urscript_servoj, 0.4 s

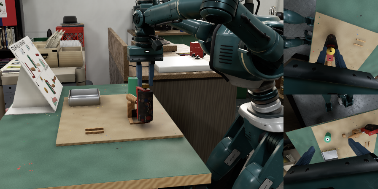R joints 111 41 -72 104 -65 115 -108, 381 -167 292, 0 0 -100, 0 100 0, 110. L joints 124 32 -114 104 -63 79 158, 427 115 162, 0 -1 -100, 100 7 0, 27. Torso joints 355. Base. Camera 606 1238 427, -14 -96 -26, -99 15 -1
servoj([1.9348, 0.7085, -1.2607, 1.8138, -1.1321, 2.0097, -1.8923]) # right
rq_move(0) # right
servoj([2.1628, 0.5512, -1.9857, 1.8202, -1.0994, 1.3772, 2.7629]) # left
rq_move(194) # left
set_torso([0.355])
set_base([0.000, 0.000, 0.0000])

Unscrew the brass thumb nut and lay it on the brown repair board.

servoj([1.9305, 0.7020, -1.2655, 1.8032, -1.1391, 2.0094, -1.8990]) # right
servoj([2.1442, 0.7023, -2.0409, 1.9915, -1.2055, 1.3147, 2.7527]) # left
rq_move(217) # left
set_base([0.000, 0.000, -0.0001])
